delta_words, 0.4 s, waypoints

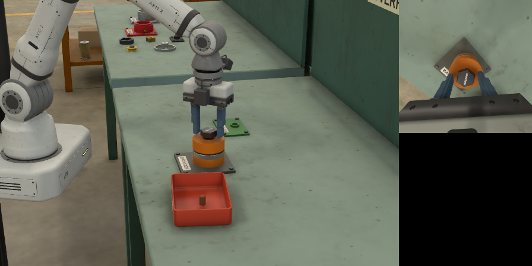R 20 591 1481, 1 100 0, 90 -1 -44, 51. Camera 680, 0 37 93, 100 0 0

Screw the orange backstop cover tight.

R right 0 ccw 52
